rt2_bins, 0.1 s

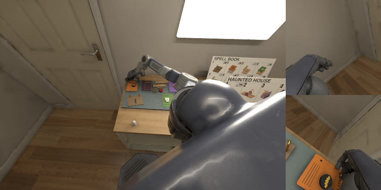R 580 -372 53, 0 0 -100, 70 72 0, 27, tips 16 17 107, 16 76 108, 6 44 75, -10 40 66, -21 39 59. L 310 392 299, 35 -11 -93, -84 -48 -25, 96, tips 15 12 123, 21 -106 124, 4 -106 125, -13 -107 122, -28 -104 102. Base. Head -41 52. Camera 89 -50 628, 46 -41 -79, -66 -75 0

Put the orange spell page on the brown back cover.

0 128 128 126 128 128 128 182 128 128 128 128 128 128 128 128 128 128 128 128 128 128 128 128 128 128 128 128 128 0 128 128 128 128 128 128 128 128 128 128 128 128 128 128 128 128 128 128 128 128
